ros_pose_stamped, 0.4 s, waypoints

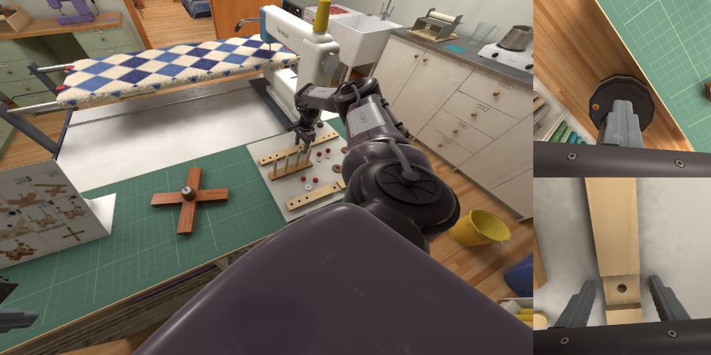R 457 -629 22, 0 0 -100, 96 -29 0, 62. L 385 266 266, 0 0 -100, 50 -86 0, 0. Base. Head -44 54. Camera 108 -52 662, 42 -41 -81, -69 -72 0
right_pose: {position: {x: 0.4573, y: -0.6291, z: 0.0224}, orientation: {x: -0.805, y: -0.594, z: -0.002, w: 0.001}}
right_gripper: {position: 0.0617}
left_pose: {position: {x: 0.3850, y: 0.2657, z: 0.2664}, orientation: {x: -0.966, y: -0.260, z: -0.002, w: 0.001}}
left_gripper: {position: 0.0000}
base: {forward: 0.0000, left: 0.0000, turn_left: 0.000}
head: {pan: -0.764, tilt: 0.943}

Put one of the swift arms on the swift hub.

right_pose: {position: {x: 0.4572, y: -0.6290, z: 0.0219}, orientation: {x: -0.805, y: -0.594, z: -0.002, w: 0.002}}
right_gripper: {position: 0.0217}
left_pose: {position: {x: 0.3853, y: 0.2657, z: 0.2663}, orientation: {x: -0.966, y: -0.260, z: -0.001, w: 0.000}}
